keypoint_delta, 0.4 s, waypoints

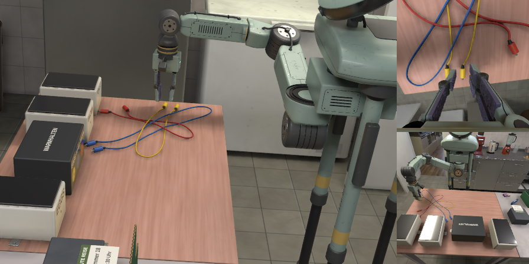R -42 806 1773, 0 100 0, -99 0 15, 28. Base. Camera 857, 4 47 88, 100 -8 0

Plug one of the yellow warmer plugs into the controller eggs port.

R500531499500500501500500501 B500500500
